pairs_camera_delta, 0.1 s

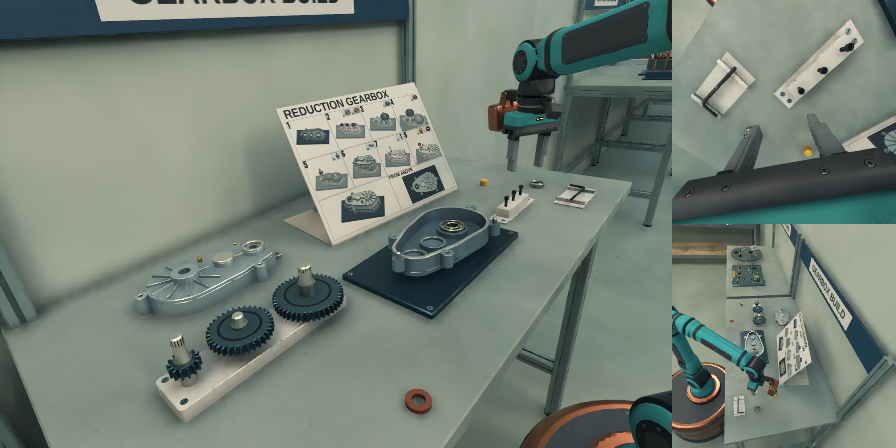R 443 -141 916, 7 90 42, -96 18 -22, 63. Camera 382, -8 -90 -42

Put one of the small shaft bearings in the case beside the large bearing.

position x=+48 y=-8 z=+46 rotation rx=+0.7 ry=+6.5 rz=+2.6
